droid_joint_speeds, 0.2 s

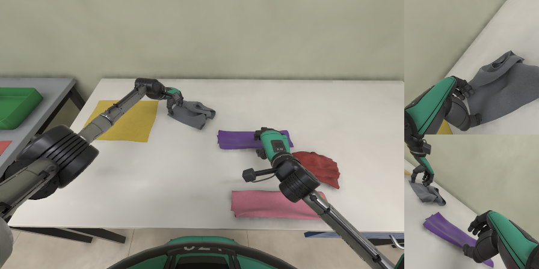R joints -18 38 -18 131 -23 -44 55, 428 -193 883, 49 1 -87, 87 1 49, 30, tips 15 24 124, 21 69 125, 4 69 125, -13 70 122, -28 71 109. L joints 57 15 -49 44 52 -44 -11, 674 122 821, 3 -2 -100, -89 45 -3, 46, tips 15 -16 124, 21 -77 125, 4 -77 125, -12 -78 121, -27 -80 109. Torso joints 311. Base. Head 0 49. Camera 104 0 1359, 61 0 -79, 0 -100 0

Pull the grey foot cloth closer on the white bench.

[0.00, 0.00, 0.00, 0.00, 0.00, 0.00, 0.00, 0.69, 0.000, 0.000, 0.000, 0.000, 0.000, 0.000, 0.000, 0.000, 0.000, 0.000, 0.000, 0.000, 0.000, 0.000, 0.000, 0.00, -0.05, 0.00, -0.09, 0.00, 0.05, -0.04, 0.52, 0.000, 0.000, 0.000, 0.000, 0.000, 0.000, 0.000, 0.000, 0.000, 0.000, 0.000, 0.000, 0.000, 0.000, 0.000, 0.000, 0.000, 0.000, 0.00, 0.00, 0.00]
